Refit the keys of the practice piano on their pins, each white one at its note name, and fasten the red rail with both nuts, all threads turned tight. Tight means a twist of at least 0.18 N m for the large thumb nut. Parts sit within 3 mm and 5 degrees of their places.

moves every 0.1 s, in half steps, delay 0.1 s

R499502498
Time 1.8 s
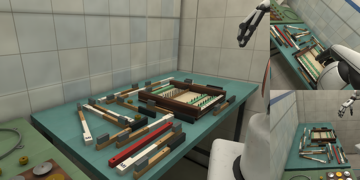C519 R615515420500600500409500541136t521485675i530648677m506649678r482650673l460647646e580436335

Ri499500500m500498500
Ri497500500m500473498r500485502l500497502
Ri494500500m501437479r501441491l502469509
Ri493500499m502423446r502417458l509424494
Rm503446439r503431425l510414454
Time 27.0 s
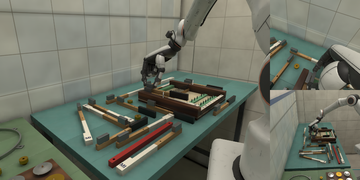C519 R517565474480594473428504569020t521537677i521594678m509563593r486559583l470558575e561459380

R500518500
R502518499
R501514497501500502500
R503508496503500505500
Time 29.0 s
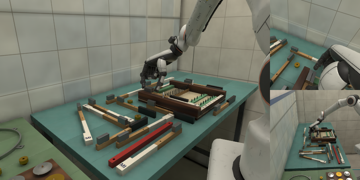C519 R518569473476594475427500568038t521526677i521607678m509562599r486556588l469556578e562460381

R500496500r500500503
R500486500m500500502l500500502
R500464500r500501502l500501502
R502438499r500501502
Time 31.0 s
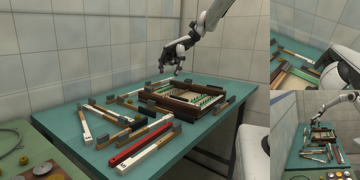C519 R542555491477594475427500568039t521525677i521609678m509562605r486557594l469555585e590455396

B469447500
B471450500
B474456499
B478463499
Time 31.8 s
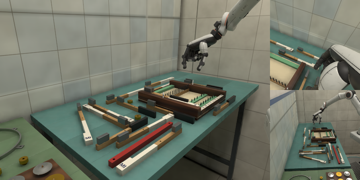C519 R579555517476594475427500568039t521525677i521609678m509562605r486557594l469555585e624455420

hold
hold
hold
R491500500502496499500t500497500i500503500
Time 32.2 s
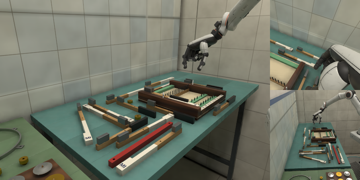C519 R580555518476594475427500568039t521525677i521609678m509562605r486557594l469555585e624455421

R478500501504490498500
R447502504510476492500
R416502505517460489500
R392502503523446487500
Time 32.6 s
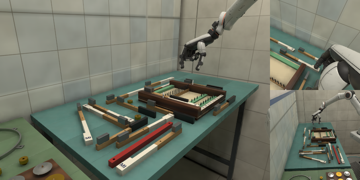C519 R575555519481595477421499561043t521522677i521611678m509562605r486557594l469555585e622457422

R382502501527438487500
R383502499532434492500
R391502496532434496500
R404502496532434500500
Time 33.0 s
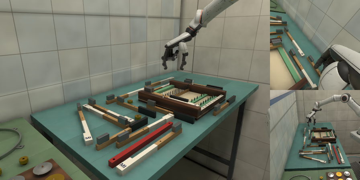C519 R551555520498600492402500520044t521522677i521612678m509562605r486557594l469555585e609465428

R413506496531434503500
R425512496530436509500
R433522498527436512500
R445538503525440516500
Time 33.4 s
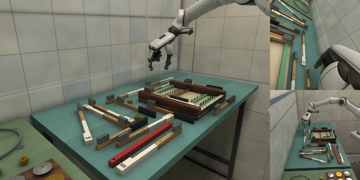C519 R531556521496599515405501470044t521522677i521612678m509562605r486557594l469555585e599474431

R456554506523446517500
R472558507515460515500
R482552505508474510500
R492536502505486504500
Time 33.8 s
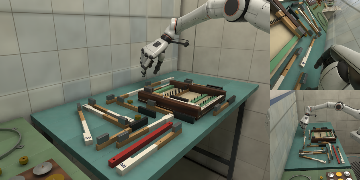C519 R520566523477594526424500435044t521522677i521612678m509562605r486557594l469555585e595488437

R497518499
R500506500501500502500
R502504499
hold
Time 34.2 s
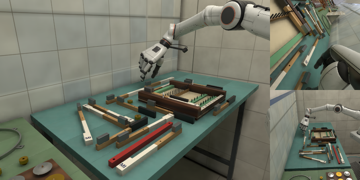C519 R518571523474593527429500430044t521522677i521612678m509562605r486557594l469555585e594494439

hold
R504508498500502500500t500504500i500496500
R504516498t500507500i500494500
R504524500502502499500
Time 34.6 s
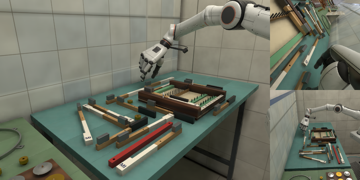C519 R519571523473593527429500430044t521522677i521611678m509562605r486557594l469555585e594493439

R502528499t500505500i500494500
R499522498t500504500i500494500
R501514497t500504500i500494500
R502506499t500504500i500493500
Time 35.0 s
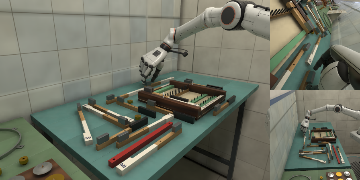C519 R519577523474593527428500431032t522530677i522603679m509562605r486557594l469555585e594494439

Rt500504500i500493500
Rt500504500i500493500
Rt500504500i500493499
Rt500505500i500493499
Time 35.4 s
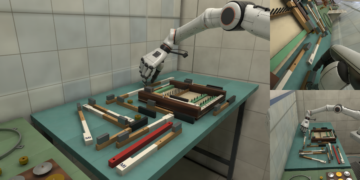C519 R519577523474593528428500431023t521535677i522596679m509562605r486557594l469555585e594494439

Rt500502499i500496499
Rt500505499i500493499m500500497r500501497l501501497
Ri500493498m500499495r500500496l501501496
Rt500507499r500500496
Rm500500495r499500496l500501496
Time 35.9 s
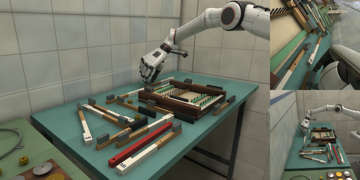C519 R519577523474593528428500431021t521535677i521592678m509562603r486557591l470556582e594494439

R501498497m500500495r499500496
R501488497i501494499r500501496l500501497
R499474498m500500496r500501497l500501497
R497448495497504499500
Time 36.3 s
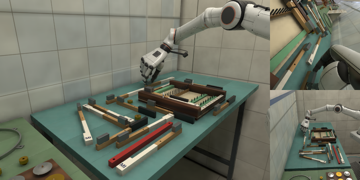C519 R519576523474593528428500431020t521535677i521592678m509561597r486557586l469557578e594493439

R493422488497510499500m500501497r500502498l500500498
R486410475496520497500
R482418464494528494500
R481444458493532492500
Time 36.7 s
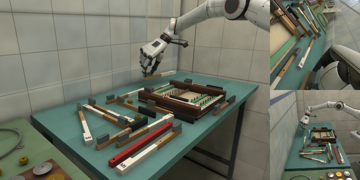C519 R517561521477593528422499437021t521535677i522593678m509562593r486559583l469558575e594482434

R480468456493536492500
R480488456495538491500
R484494459497538490500
R487498459498536492500
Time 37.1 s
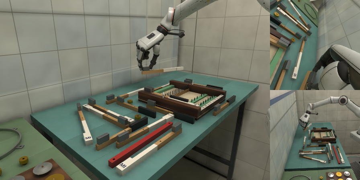C519 R514553513489596527410501457021t521535677i522593678m509562593r486560583l469558575e594466423

R488500458501536493500
R491500459502536492500
R494498460502536492500
R497498461504536491500
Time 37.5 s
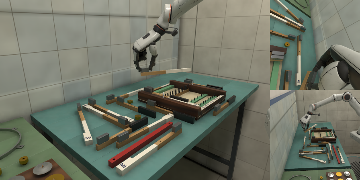C519 R512553504502596527401507485021t521535677i522593678m509562593r486560583l469558575e593456412

R499500462507536492500
R502500462508536493500
R506500462509536495500
R506500462509534495500
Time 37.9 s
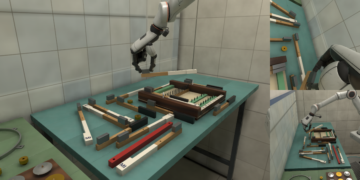C519 R512553496515595526402512513021t521535677i522593678m509562593r486560583l469558575e593449402

R507500464508532498500
R510500465508530498500
R513502465508530498500
R515504464507532501500
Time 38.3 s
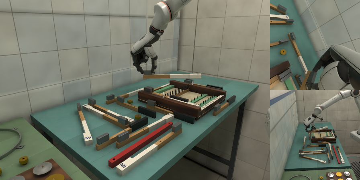C519 R514553487524594526410512541021t521535677i522593678m509562593r486560583l469558575e595444393

R517508465507530501500
R519512464507530501500
R516526471507526501500
R513538479504520500500
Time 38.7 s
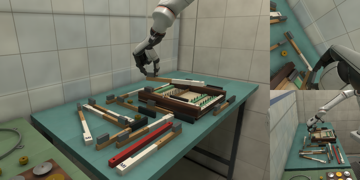C519 R517554480527593525420508560021t521535677i522593678m509562593r486560583l469558575e596441387

R509536488502512499500
R504524495
R502512499
hold
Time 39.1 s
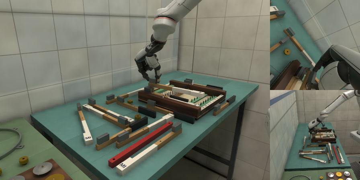C519 R520561476529593523428505570021t521535677i522593678m509562593r486560583l469558575e594442386

hold
hold
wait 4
R495504498498502501500
R489508497
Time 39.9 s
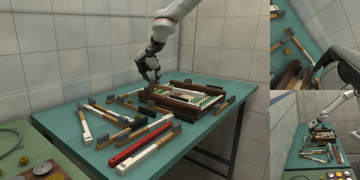C519 R520561476530593523428505570021t521535677i522593678m509562593r486560583l469558575e594442386

R492508498497502499500
R499508498
R502510499
R502514499
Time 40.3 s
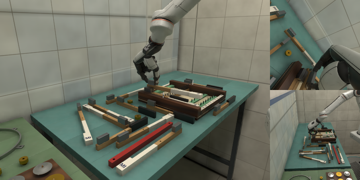C519 R518563475530593521429506571021t521535677i522593678m509562593r486560583l469558575e592443387

R502514499
R502514499
hold
hold
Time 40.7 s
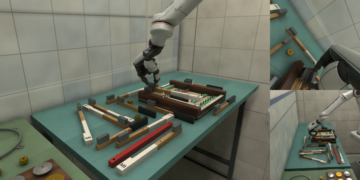C519 R518566475530593521429507570021t521535677i522593678m509562593r486560583l469558575e591444388

hold
R502506499501500502500
R502514499
R502518499
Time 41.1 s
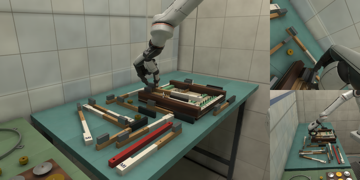C519 R518566475530593522429506570021t521535677i522593678m509562593r486560583l469558575e591444388

R502518499
R502514499502498504500
R501508497505498504500
R503504496505500504500
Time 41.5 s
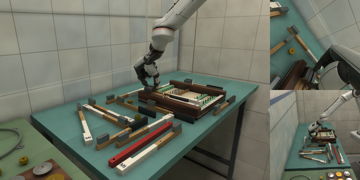C519 R518570475528593523429505570021t521535677i522592678m509562593r486560583l469558575e590444389

hold
R502502499501500502500
hold
hold
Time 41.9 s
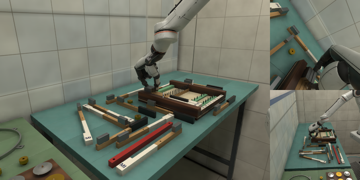C519 R518570475526593525429502570021t521535677i522592678m509562593r486560583l469558575e591444389

Rt500505499i501496499r500500499
R502500499t500502500i500499500
Rt500499500i500501500r500500501
Rt500499500i500501500r500500501
R500500500t500498500i500502500
Rt500497500i500502500
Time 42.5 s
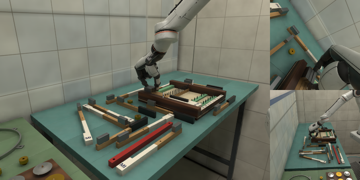C519 R518570475526593525429501570023t521534677i522594679m509562593r486559584l469558575e591444388

Rt500495500i500507500m500500502r500500501l500499502
Rt500491500i500512500m500498505r500498504l501498504
Rt500492500i500511500m500497506r500498507l501497504
R502500499t500502500i499500500m500500509r500499507l501498504
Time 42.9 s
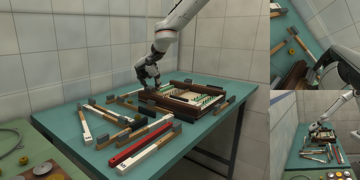C519 R518570475526593525429501570034t521527677i522604679m509561596r486558586l469556578e591444388

R497490495500498500500t500500499i499501500r499500505l501500502
R491476487498494501500t500496500i500505500m500502505l501500503
R477464471492486502500r500500502
R468460454488478502500l500500502
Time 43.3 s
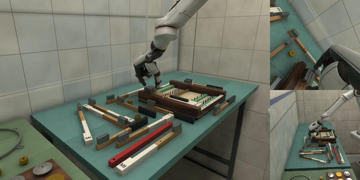C519 R517566473525594524426502568040t521524677i521609679m509562604r486558593l470555582e592443387

R461472446485474502500l500501502
R459488443483472502500
R459500443481472503500
R460500440480472504500
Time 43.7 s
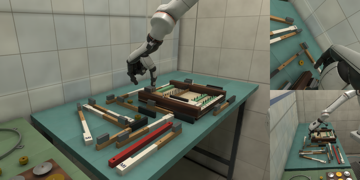C519 R508561461520596519414507551044t521521677i521611679m509562605r486558594l470555584e595441384

R462502439479472503500
R459502434477470504500
R454500425475468505500
R454500416473464506500
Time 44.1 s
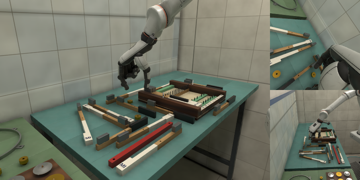C519 R498561447515598509405512530044t521521677i521611679m509562605r486558594l470555584e594441384

R453502412472462504500
R455504411472462504500
R461502412472462504500
R463502413473464506500
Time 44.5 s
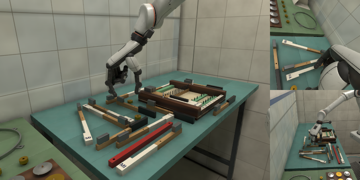C519 R488561427513599496401513499044t521521677i521611679m509562605r486558594l470555584e589444385

R465502412475464505500
R469504412477462504500
R472504413479462503500
R474504416479462500500
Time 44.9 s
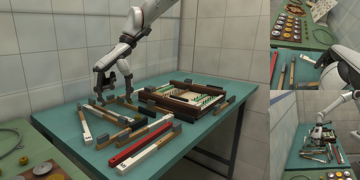C519 R481561407514598484405508469044t521521677i521611679m509562605r486558594l470555584e581448387

R475504413479462500500
R479508416482462501500
R482518418484462500500
R486532430487466498500
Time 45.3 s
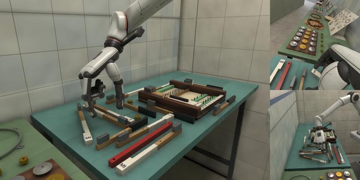C519 R475561389519596478419503442044t521521677i521611679m509562605r486558594l470555584e572455387

R492544448492476498500
R495546466493484499500
R500534484
R502518495
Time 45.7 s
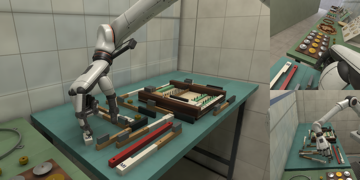C519 R474569379524594477430501429044t521521677i521611679m509562605r486558594l470555584e563463386

hold
hold
hold
R503508501500498500500t500506500i500494500
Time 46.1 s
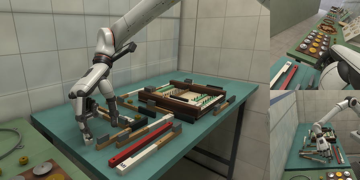C519 R474571378524594476430500429044t521521677i521611679m509562605r486558594l470555584e562464386

R505516502500496500500t500507500
R504524500i500493499
R503528501t500505499i500493499
R500524500t500505500i500494500
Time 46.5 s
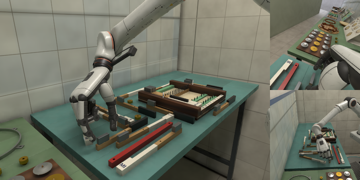C519 R474575378525594476431500428034t521528677i522604678m509562605r486558594l470555584e561466387

R501514502t500505500
Rt500504500i500496500
R502502499t500505500i500494500
R502502499t500505500i500494500
